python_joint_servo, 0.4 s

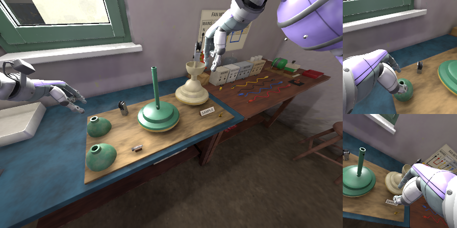R joints 131 58 -61 109 -104 97 -134, 536 -243 294, 0 0 -100, 100 0 0, 14, tips 15 26 124, 15 67 125, 6 43 74, -10 40 66. L joints 116 62 -71 105 73 -60 61, 604 205 169, 6 -42 -90, -99 -13 -1, 26, tips 15 -18 124, 16 -74 125, 6 -43 75, -10 -40 66. Torso joints 292. Base. Camera 201 -22 421, 72 -20 -67, -26 -97 0
right.servo_j([2.291, 1.015, -1.067, 1.899, -1.818, 1.691, -2.343])
right.gripper.move(0.014)
right.move_thumb(0.015, 0.026, 0.124)
right.move_index(0.015, 0.067, 0.125)
right.move_middle(0.006, 0.043, 0.074)
right.move_ring(-0.010, 0.040, 0.066)
left.servo_j([2.018, 1.086, -1.239, 1.838, 1.266, -1.051, 1.062])
left.gripper.move(0.026)
left.move_thumb(0.015, -0.018, 0.124)
left.move_index(0.016, -0.074, 0.125)
left.move_middle(0.006, -0.043, 0.075)
left.move_ring(-0.010, -0.040, 0.066)
torso.move(0.292)
base.move(0.000, 0.000, 0.000)

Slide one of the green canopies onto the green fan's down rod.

right.gripper.move(0.000)
right.move_thumb(0.017, 0.049, 0.117)
right.move_index(0.018, 0.044, 0.118)
right.move_middle(0.006, 0.043, 0.071)
right.move_ring(-0.010, 0.041, 0.064)
left.servo_j([1.851, 1.126, -1.228, 1.728, 1.327, -0.794, 0.995])
left.gripper.move(0.023)
left.move_thumb(0.015, -0.020, 0.124)
left.move_index(0.015, -0.074, 0.126)
left.move_middle(0.006, -0.043, 0.074)
